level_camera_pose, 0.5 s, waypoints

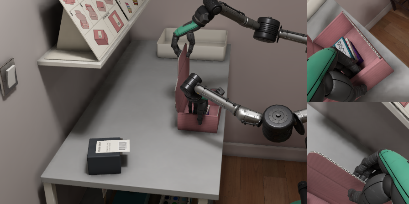R 105 630 1649, -1 100 0, -98 -1 21, 18, tips 15 28 124, 21 61 125, 4 60 125, -12 61 122, -28 90 109. L 171 854 1516, 1 100 -1, -33 0 -94, 8, tips 15 -33 125, 21 -57 126, 4 -54 127, -12 -54 122, -28 -54 109. Base. Camera 1706, -1 45 89, 100 2 0
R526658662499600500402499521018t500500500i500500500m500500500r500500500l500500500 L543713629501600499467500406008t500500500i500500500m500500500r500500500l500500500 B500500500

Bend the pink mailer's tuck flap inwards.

R527657662490600502403490521002t500508500i500491500m500491500r500490500 L543714629501600499467500406000t502480493i499514496m501504497r501509499l500505500
